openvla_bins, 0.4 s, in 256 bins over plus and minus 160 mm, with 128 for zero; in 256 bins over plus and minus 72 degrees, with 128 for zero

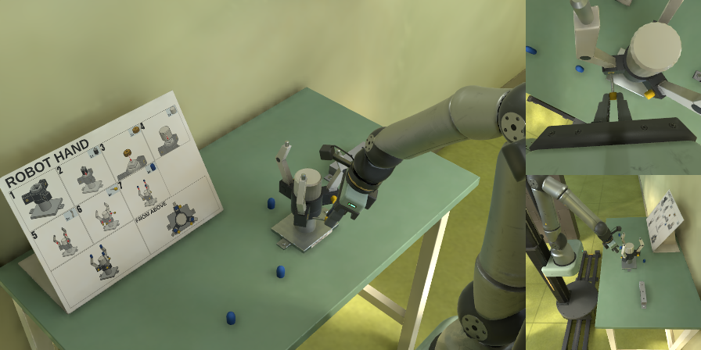R 144 90 1380, -38 63 68, 25 -63 73, 12. Base. Camera 1073, 0 -76 -65

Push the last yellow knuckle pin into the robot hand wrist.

126 128 128 128 128 128 1 128 128 128
